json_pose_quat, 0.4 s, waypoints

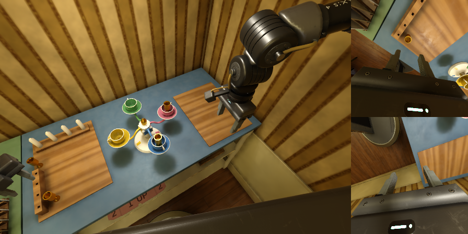R 410 -234 1081, 0 0 -100, 97 24 0, 70. L 337 458 978, 0 -1 -100, 75 -66 1, 48. Base. Camera 122 -11 1530, 59 -10 -80, -16 -99 0
{"right": {"position": [0.410, -0.234, 1.081], "rotation": [0.001, 0.618, 0.786, 0.001], "gripper": 0.070}, "left": {"position": [0.337, 0.458, 0.978], "rotation": [0.005, 0.911, 0.412, -0.001], "gripper": 0.048}, "base": [0.000, 0.000, 0.000]}

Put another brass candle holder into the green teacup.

{"right": {"position": [0.409, -0.234, 1.081]}, "left": {"position": [0.333, 0.463, 0.893], "rotation": [0.001, 0.716, 0.698, 0.000]}}
